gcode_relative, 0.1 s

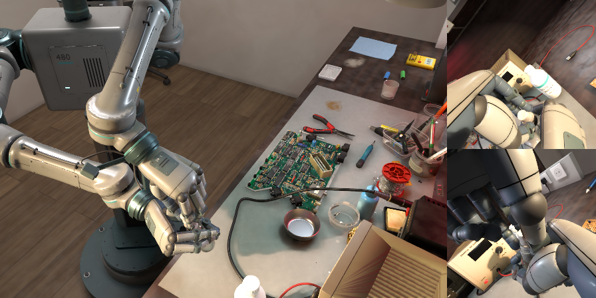R 612 319 111, 4 98 -22, 100 -4 0, 0, tips 16 42 120, 24 52 120, 6 49 120, -8 29 63, -17 31 56. L 607 274 154, 6 25 -97, -62 -75 -23, 14, tips 16 -31 121, 24 -60 122, 6 -61 123, -9 -31 78, -18 -33 70. Camera 1054 306 694, -76 6 -65, 7 100 0

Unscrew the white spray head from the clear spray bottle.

T2 G91 G1 X0.0 Y0.0 Z0.0 A0.0 B0.0 C0.0 S15.5
T2 M100 (index) 0.1 -3.1 0.4
